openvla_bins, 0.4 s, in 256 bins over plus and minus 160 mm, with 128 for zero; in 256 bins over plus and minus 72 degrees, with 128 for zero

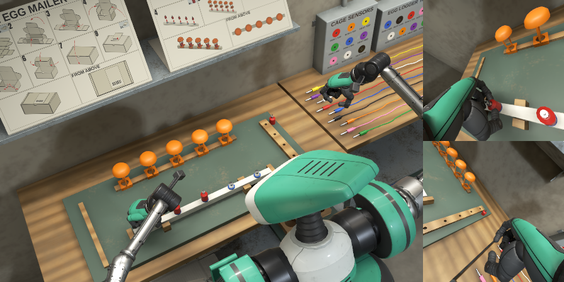R 404 -119 1644, 7 70 71, -79 -39 46, 10, tips 17 30 106, 18 65 108, 6 44 74, -10 40 66, -21 39 60. L -191 250 1521, 8 70 71, 90 25 -35, 7, tips 18 -32 106, 18 -64 108, 6 -44 65, -9 -41 58, -21 -40 53. Base. Camera 1306, -9 -70 -71

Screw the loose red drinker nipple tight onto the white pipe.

128 128 128 128 128 128 26 128 128 128 128 128 128 128 128 128 128 128 128 128 128 128 127 129 129 134 186 187 0 128 128 128 128 128 128 128 128 127 128 127 127 128 128 127 128 128 128
